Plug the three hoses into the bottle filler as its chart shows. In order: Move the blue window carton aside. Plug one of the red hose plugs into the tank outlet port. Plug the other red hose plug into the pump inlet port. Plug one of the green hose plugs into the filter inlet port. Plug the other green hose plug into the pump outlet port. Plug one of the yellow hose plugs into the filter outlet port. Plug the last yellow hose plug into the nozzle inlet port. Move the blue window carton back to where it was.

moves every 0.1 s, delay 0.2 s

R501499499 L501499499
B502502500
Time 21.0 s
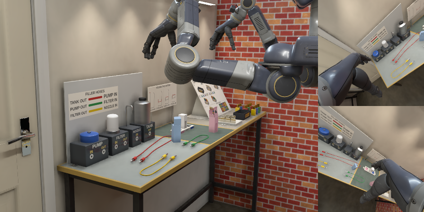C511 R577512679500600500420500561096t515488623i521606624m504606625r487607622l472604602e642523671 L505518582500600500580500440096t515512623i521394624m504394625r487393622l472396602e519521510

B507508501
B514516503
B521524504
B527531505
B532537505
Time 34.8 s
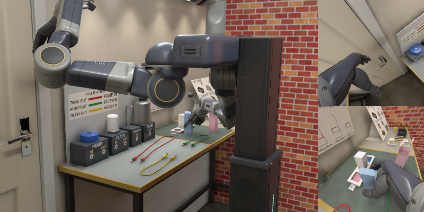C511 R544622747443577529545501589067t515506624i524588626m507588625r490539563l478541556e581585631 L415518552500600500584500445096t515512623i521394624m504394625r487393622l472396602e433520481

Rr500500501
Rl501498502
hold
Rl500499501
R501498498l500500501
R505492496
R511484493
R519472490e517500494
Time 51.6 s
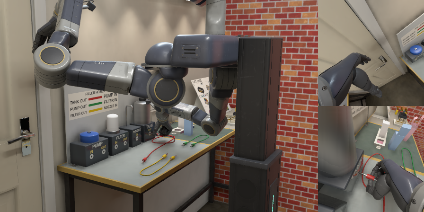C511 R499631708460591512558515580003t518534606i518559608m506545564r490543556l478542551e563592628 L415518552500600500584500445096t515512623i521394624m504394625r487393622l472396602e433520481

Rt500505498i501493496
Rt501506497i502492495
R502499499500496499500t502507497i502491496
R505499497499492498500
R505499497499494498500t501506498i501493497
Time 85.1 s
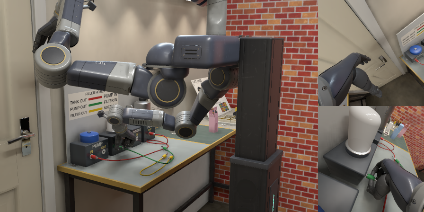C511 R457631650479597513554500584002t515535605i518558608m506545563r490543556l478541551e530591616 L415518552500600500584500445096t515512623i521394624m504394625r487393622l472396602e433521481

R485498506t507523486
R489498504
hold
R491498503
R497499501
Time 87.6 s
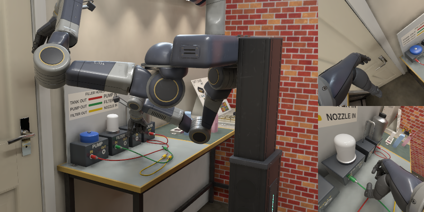C511 R471612648468594510532501595019t517523606i517571608m506543574r490541564l478540558e549598617 L414518552500600500584500445096t515512623i521394624m504394625r487393622l472396602e433520481

R528482510501484506500r500499501
R528482511501484506500l500499501
R527483512500483506500
R527483513500483506500
R527483513499484506500
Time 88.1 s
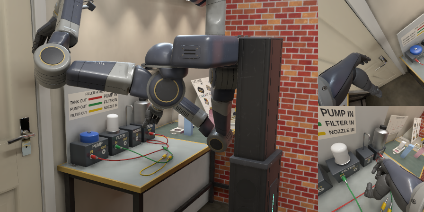C511 R485602652456590499500501600019t517523606i517571608m506543574r490541566l479539559e568604607 L414518552500600500584500445096t515512623i521394624m504394625r487393622l472396602e433521481

R527484514499483506500e518495504
R526484514499483506500
R526484514498483505500
R526483514498483505500
R525483515497483506500
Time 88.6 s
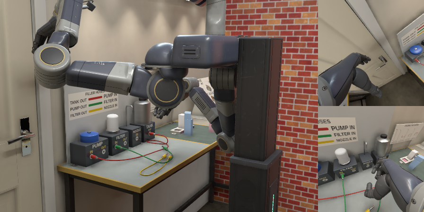C511 R499593659449584483469500595019t517523606i517571608m506543574r490540566l479539560e578604606 L414518552500600500584500445096t515512623i521394624m504394625r487393622l472396602e433521481

R524483516497483506500
R522483516497484505500
R516484516498489503500
R510486514499494502500
R505492507499497501500
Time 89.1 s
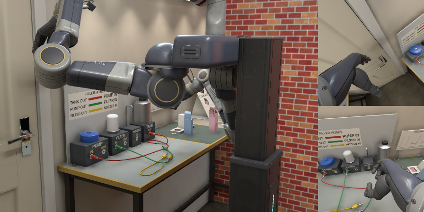C511 R513583668449578462440500580019t517523606i517571608m506543574r490540566l479539560e586596617 L414518552500600500584500445096t515512623i521394624m504394625r487393622l472396602e433521481

hold
R500499499
hold
hold
hold
R500500498
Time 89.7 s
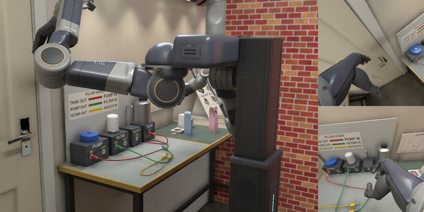C511 R516580672451576458436500577019t517523606i517571608m506543574r490540566l479539560e587592622 L414518552500600500584500445096t515512623i521394624m504394625r487393622l472396602e433521481

hold
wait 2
B500498500
B500493501
B499485503
B498476505
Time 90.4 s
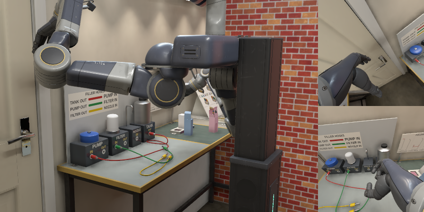C511 R516580672451576458436500577019t517523606i517571608m506543574r490540566l479539560e587592622 L415518552500600500584500445096t515512623i521394624m504394625r487393622l472396602e433521481

B498469506
B497462506
B497456507
B497450509
B497445510
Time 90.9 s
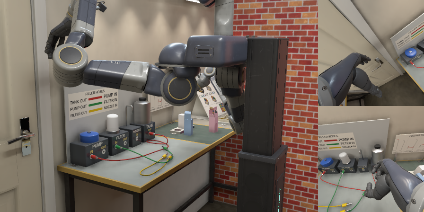C511 R522580684451576457434500575019t517523606i517571608m506543574r490540566l479539560e594592634 L424518562500600500585500447096t515512623i521394624m504394625r487393622l472396602e442520491

B496442510
B496439511
R502500500 B496437511
B496436512
B496436512
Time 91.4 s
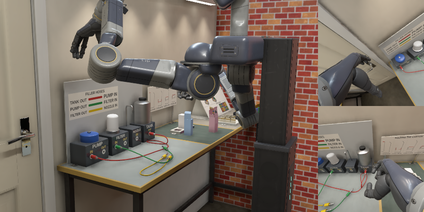C511 R535580709453576455431500573019t517523606i517571608m506543574r490540566l479539560e608592660 L441518583500600500587500451096t515512623i521394624m504394625r487393622l472396602e462521511

B496437511
B496439510
B496442510
B497446510
B497451509
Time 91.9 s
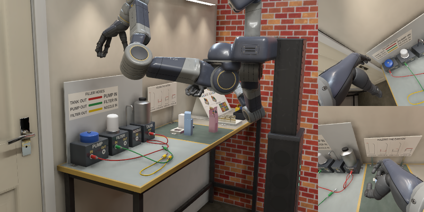C511 R548580737455576453428500570019t517523606i517571608m506543574r490540566l479539560e623592691 L460518607500600500589500454096t515512623i521394624m504394625r487393622l472396602e483521536

B497457508
B497463507
B498470505
B499477504
B499485503
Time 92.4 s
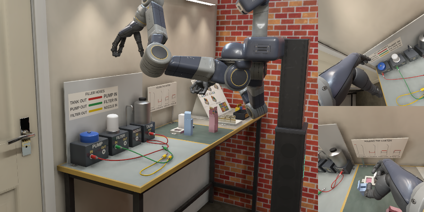C511 R556580756457576452426500567019t517523606i517571608m506543574r490540566l479539560e633592715 L472518624500600500590500457096t515512623i521394624m504394625r487393622l472396602e499521555

B499493501
hold
hold
hold
hold
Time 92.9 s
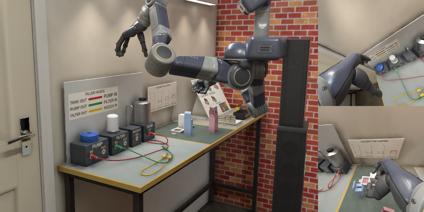C511 R558580761457576452426500567019t517523606i517571608m506543574r490540566l479539560e635592721 L474518628500600500591500458096t515512623i521394624m504394625r487393622l472396602e503521560

hold
hold
hold
hold
hold
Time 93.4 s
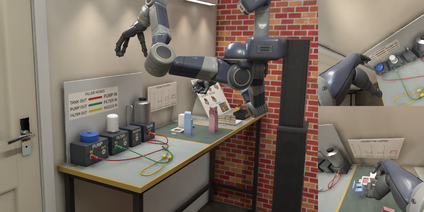C511 R558580761457576452426500567019t517523606i517571608m506543574r490540566l479539560e635592721 L475518628500600500591500458096t515512623i521394624m504394625r487393622l472396602e503521560

Lm500503500
Li498500500m500520498r500513502l500503502
Li496500500m500547483r500546492l502524507
Li495500500m502556459r502561468l506556494
Lm502540454r503550450l507561465
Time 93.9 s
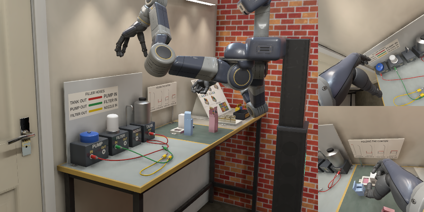C511 R558580761457576452426500567019t517523606i517571608m506543574r490540566l479539560e635592721 L474518628500600500591500458096t515512623i520394624m504406624r487401623l472398603e503521560

Li498500500m502516467r502522454l505538452
Lr501505475l501510466
Lm500501495r500500491l500500488
Lt500499500i500502500m500500498r500500497l500500495
L505505503501498500500t500490501i500510501e500500500
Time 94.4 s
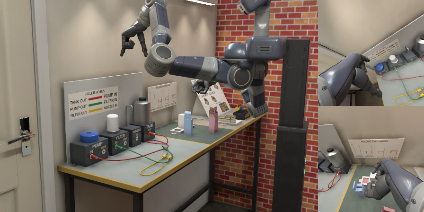C511 R558580761457576452426500567019t517523606i517571608m506543574r490540566l479539560e635592721 L474518628500600500591500458072t515512623i516395624m506456576r490460568l478461563e503521560

L511512510502496499500t500487501i500512501e501498498
L516523515504492499500t500486499i499515494e501502495
L518535518506488499500t500488493i500514488e502502492
L519542519507486498500t500487486i501514483e502502492
L519543518507485498500t500489484i501511488e502498496
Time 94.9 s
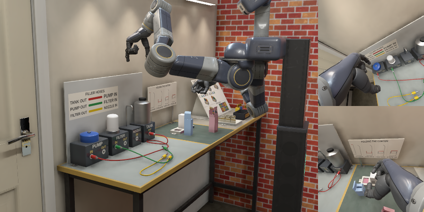C511 R558580761457576452426500567019t517523606i517571608m506543574r490540566l479539560e635592721 L479526633501600504594500467048t515497624i515412622m506456574r490460566l478461560e503521559

L519544518507485498500t501488488i501510494e500498501
L519544518507485499500t500495496i499499500e496505508
L519543517508485499500t501490497i501507497m500500498r500499498l501499499e493514516
L519543517508485499500t501496500i501503500m500500501r500499500l501500500e492517521
L518544518507485500500t501497499m500500501
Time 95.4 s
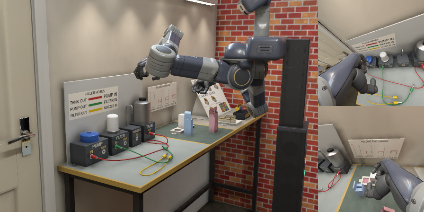C511 R558580761457576452426500567019t517523606i517571608m506543574r490540566l479539560e635592721 L490551645501598517600500494025t516481607i516425608m506456574r490460566l478461560e503521559

L518544517507485501500i500500501m500500501r500500501
L519544517507485501500t500493497i501510496m500500498r500500498l500500499
Re500500500 L519545517507485501500t499500500i500501500m500501500r500501500l500499500e496524534
L518545517505489501500t500501501i500498501m500500501e499524533
L517545517503495501500m500500501r500500501l500500501e501525528
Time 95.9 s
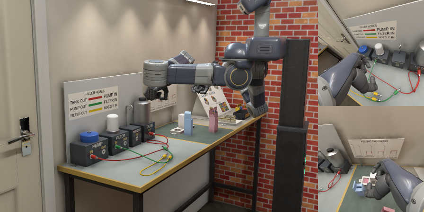C511 R558580761457576452426500567019t517523606i517571608m506543574r490540566l479539560e635592721 L499576655493595530597500523014t517474605i518434606m506456573r490459565l479461559e499533573

L516545516e504524527
L516545515e505524524
L515545514e507524523
L514546514e509527521
L513547513e511532517
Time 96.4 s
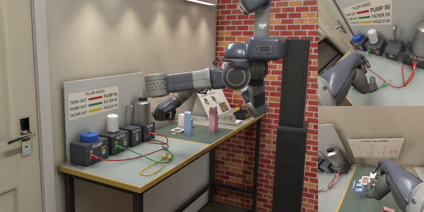C511 R558580761457576452426500567019t517523606i517571608m506543574r490540566l479539560e635592721 L508601665490594533596500530018t517477607i517430608m506457574r490460566l478461560e500546589

L512548511e512530515
L508542507e511523511
L505532503e508516506
L503519501e505509504
hold
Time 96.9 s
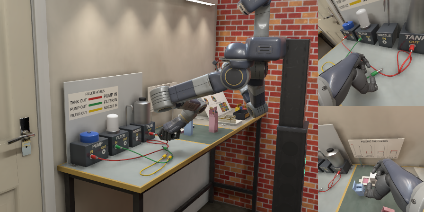C511 R558580761457576452426500567019t517523606i517571608m506543574r490540566l479539560e635592721 L514627672490594532596500530018t517477607i517430608m506457574r490460566l478461560e506561599

L500500498
hold
hold
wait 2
L501498498
hold
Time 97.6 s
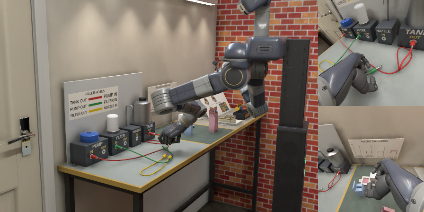C511 R558580761457576452426500567019t517523606i517571608m506543574r490540566l479539560e635592721 L514630672490594533596500530018t517477607i517430608m506457574r490460566l478461560e507564599

hold
L494505497500498500500t500498500i500502500
L489512496t500497499i500503499
L491516497500498500500t501488496i502511496m500500498r500500498l501500498
L496516498t500498499i500503499m501500500r500500499l501500500
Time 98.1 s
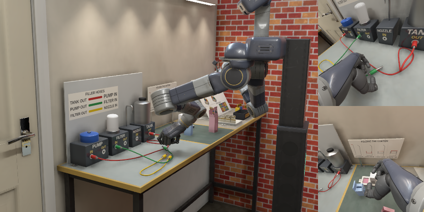C511 R558580761457576452426500567019t517523606i517571608m506543574r490540566l479539560e635592721 L513631671489594532595500531017t517476607i517431608m506457574r490460566l478461560e507564599

L500514498500499500500t501490496i502510496m500500498r500500498l500500498e503505503
L501510499t500504502i499496502m500500501r500500501l500500501e502502503
L500505499
Li498493503
Lt500504502i499498501
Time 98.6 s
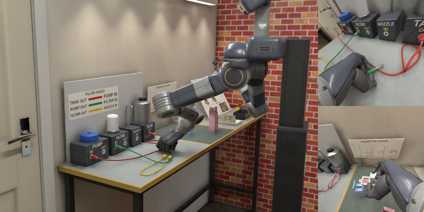C511 R558580761457576452426500567019t517523606i517571608m506543574r490540566l479539560e635592721 L511639671489594532594500533006t518469604i518437606m506457573r490460565l479461559e508567599

Li499499501
Lt499499501i500503501
Lt500497501i501504501
L500500499
Lt500496500i501505500
Li500505500
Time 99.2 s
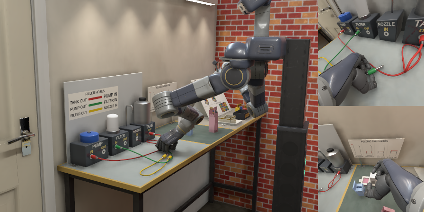C511 R558580761457576452426500567019t517523606i517571608m506543574r490540566l479539560e635592721 L511638671489594532594500533008t518470606i518436608m506457574r490460566l479461560e508567598

Li500505500
Lt500502500i500501500
L501497499t500499499i500503498m500500499r500500499l500500499
L502492499t500494497i501506496m500500497r500500497l500500497
L501481499l501500497
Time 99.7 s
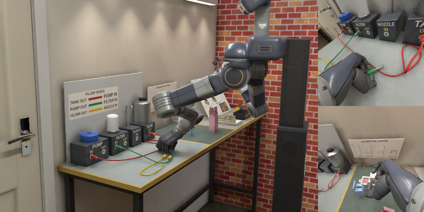C511 R558580761457576452426500567019t517523606i517571608m506543574r490540566l479539560e635592721 L510638671489594532594500533005t518469606i518441608m506457574r490460566l479461560e508567598

L500474498t500497499i500503499m500500497r500500497e494488499
L500482498m500500497r500500497l501499497
Lt501497499i501504499m500500497
Lm500500497r500500497
Lm500500497r500500497l500500498
